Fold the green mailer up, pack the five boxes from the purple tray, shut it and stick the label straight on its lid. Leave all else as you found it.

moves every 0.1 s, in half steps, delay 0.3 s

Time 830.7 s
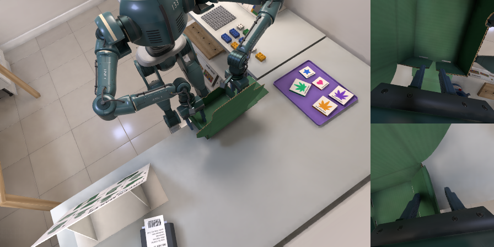C563 R485729358523590464415500447056e403667352 L531723394504600493446508584034e570653459

R502524499501500502460
R499514498501500502463
hold
hold
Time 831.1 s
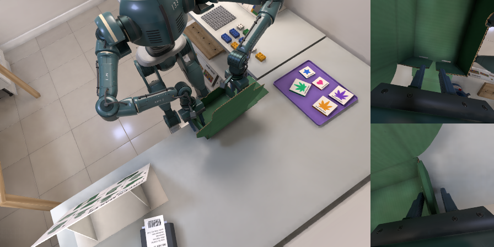C563 R486735358523590464415500447037e404671353 L531723394504600493446508584034e570653459

hold
hold
hold
hold
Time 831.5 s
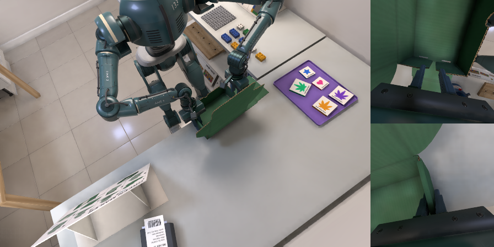C563 R486736359524590464416501446011e403672353 L531723394504600493446508584034e570653459

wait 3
R499504496498506504506 L494516499
L489512496503500500496
L488498495
L490478498501498502496
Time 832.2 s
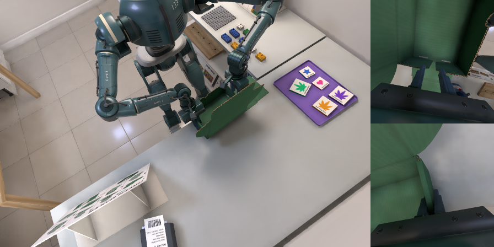C563 R486736359525590465417501445010e403672353 L531723394504600494446507584034e570653459

L497458503498490504496
R499506498 L502454512499480508496
R500514500 L503474523499468514496
R500526500 L504498530500458518496
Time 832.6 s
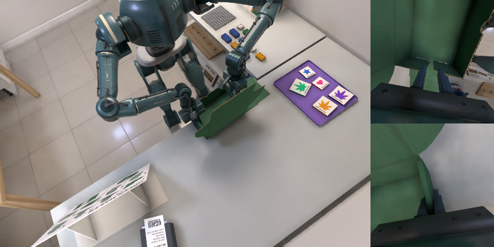C563 R486736358523590464416500446010e404672353 L528721393503600495446506584028e569653457

R500536500 L507510533499454521496
R498540501 L507512533499454521496
R497544500 L507510531499454521496e513510560
R497550500500500500514 L507510531499452521496e511504564
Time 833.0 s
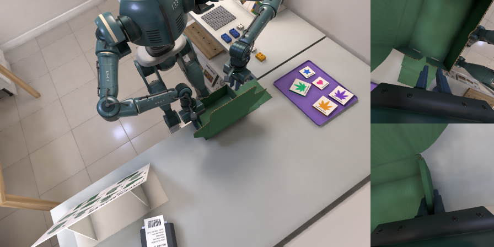C563 R486737358523590463415499447009e404672353 L529715398495600493428501569020e572652465

R499550498500500500505 L507510531499452521496
R499548498497500500496 L508512529499454521500
R497546497494500499500 L510510528499454521497
R499546496494500499497 L510510528499454521500
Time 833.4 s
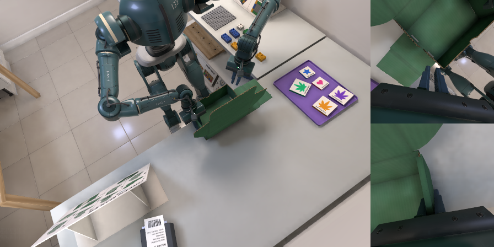C563 R486739358522591464415500447015e404673354 L530717406482598488409488539012e575654478

L510510528499454521497
R499544496493500498506 L510508528499454521500
L509508526501454523500
L509510526499454521500
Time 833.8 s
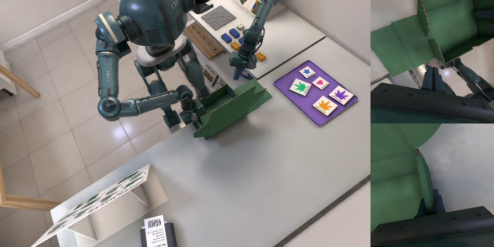C563 R486740359521592466415500447010e405674354 L532719413473594478404473505003e575656494

L512510527499454521500
R499540496494500499510 L512508527501456520500
R498524494e503502500 L507506515500474513500
R498500494
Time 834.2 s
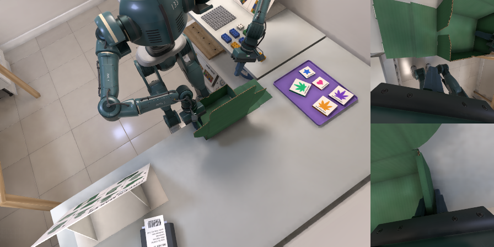C563 R486740359522592466415501447016e404674354 L534720420468589467414458472000e573657509

R499480496
R500464497
R502470499495500497500
hold
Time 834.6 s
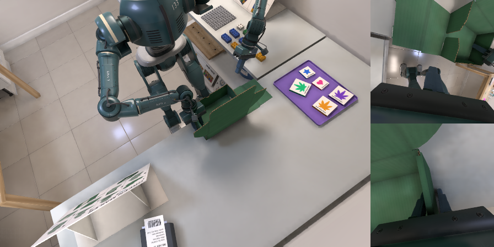C563 R486739359521592467415500447026e405672353 L535722423467585459426450455000e570657517

hold
hold
hold
hold
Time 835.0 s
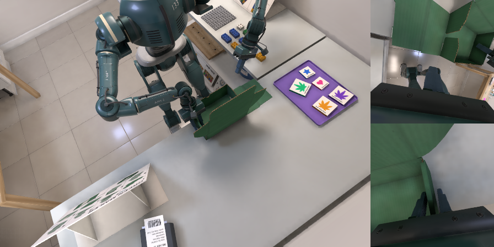C563 R486734358522591464415500447026e404670353 L535721423467585460426450455000e570656517

hold
R498500501 L500500503
hold
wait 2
R519500469 L488514495496496501500
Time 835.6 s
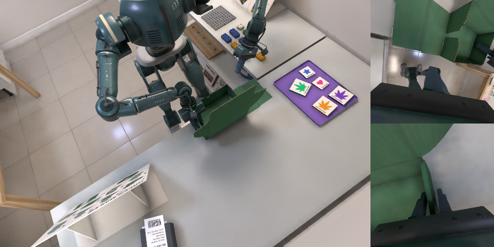C563 R486734358522591464415500447026e404670353 L535721424467585460426450455000e570656517

R534500444500500500474 L475526492490494503500
R525500461 L470530491487494503500
R510500490 L470528491487494503500
L470526491488494505500
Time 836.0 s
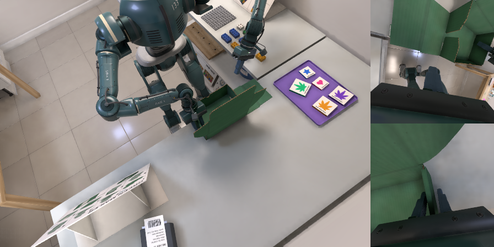C563 R488734354522590464415499447026e405670353 L533723423467584457427448455000e570657517

R495500497 L471528493490494503500
R473500489 L471528493488494502500
R448500478e447486495 L472530492487494503500
R437500474 L482544494490496503500
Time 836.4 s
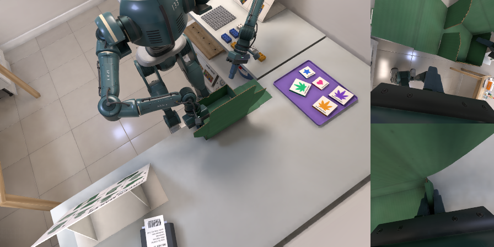C563 R491734351522591464415500447009e407670353 L527730421467579448431442457000e570659516

R437500474500502500500 L496562498494498502500
R437500474 L510576500e504526471
R437500474 L522578492
R437500474 L533548468
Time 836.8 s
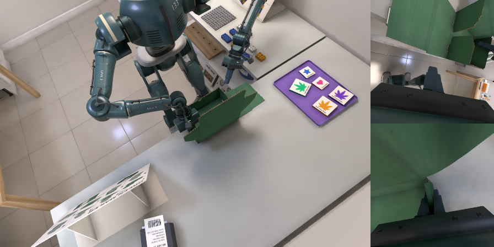C563 R479734346522590464415500447009e397668352 L522739419467574441433438459000e571663513

R441500476 L535510448
R463500484 L513468450
L487444469
L479430478503502500500
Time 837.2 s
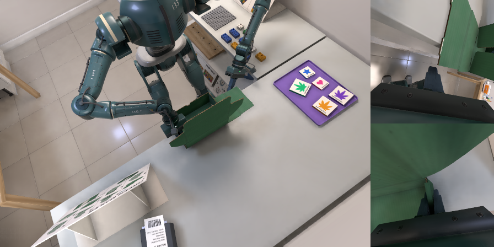C563 R465734340522591464415500447009e382666354 L527751414467573440434437459000e572668505

L482426481505504503520
L485426479511508507500e508464481
L488428473515512509540e509460467
L488434460515516509540
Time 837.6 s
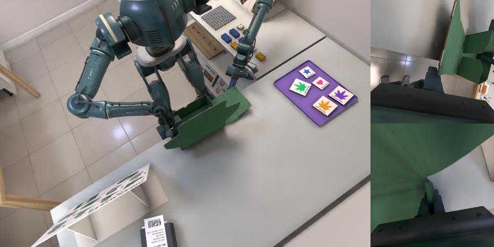C563 R462734339521590463414500449009e377666355 L525739408466574442434437459000e574665501

L488444450519516508540
L483456441523514499540
L476466437524512491540
L465476435519506485540
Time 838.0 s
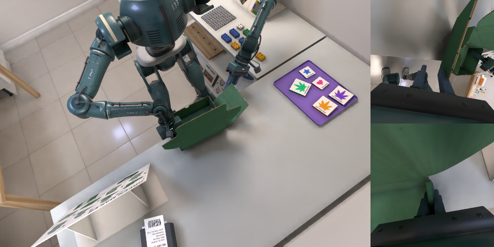C563 R462734338520591463413499450011e378666355 L523724401457578454433438459034e575658494

L456486437514500483540
L457494442511496478540e468464395
L456502446508496472537
L473512452502492462500
